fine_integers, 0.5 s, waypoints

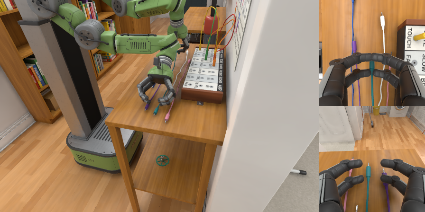R 509 -319 794, -1 -85 -53, -100 1 1, 33, tips 19 -25 131, 18 24 131, -18 25 131, -18 -24 131. L 508 117 822, 0 34 -94, 100 1 0, 0, tips 19 4 131, 18 -5 131, -18 -9 131, -18 10 131. Base. Camera 687 -801 1183, -25 75 -61, 96 28 -4
50857,-31926,79415,16007,-16102,8790,3299,1853,-2467,13086,1842,2432,13067,-1842,2517,13128,-1842,-2446,13056,50847,11733,82151,-20256,-20405,-3598,0,1906,374,13081,1842,-534,13091,-1842,-853,13055,-1842,974,13079,0,0,0

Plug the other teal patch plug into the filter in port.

50949,-31947,79435,16006,-16103,8789,3288,1852,-2434,13084,1842,2420,13059,-1842,2473,13115,-1842,-2457,13047,50844,11723,82150,-20257,-20406,-3597,0,1873,-1518,11469,1842,2311,10583,-1842,1919,10805,-1842,-1829,10814,13,-11,-1
